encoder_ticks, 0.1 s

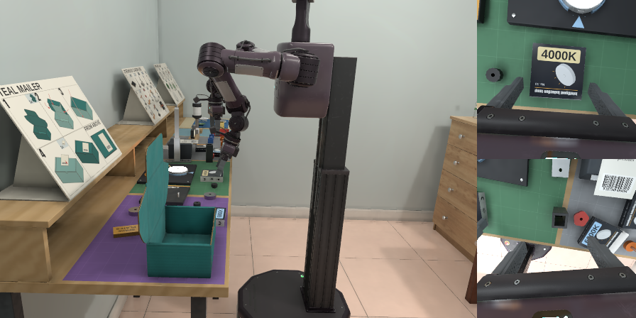R joints 110 54 -118 123 -74 3 140, 390 -221 153, 0 0 -100, 28 -96 0, 98. L joints 96 2 -128 117 -62 -31 24, 357 21 42, 37 0 -93, 2 -100 0, 105. Torso joints 810. Base. Camera 286 1474 504, -1 -96 -28, -100 0 3
3300,2668,702,3450,1207,2086,3646,98,3145,2071,596,3379,1346,1701,2316,105,810,0,0,2048

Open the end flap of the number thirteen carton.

3300,2667,702,3450,1207,2086,3646,98,3194,2112,650,3408,1321,1787,2299,110,810,0,0,2048
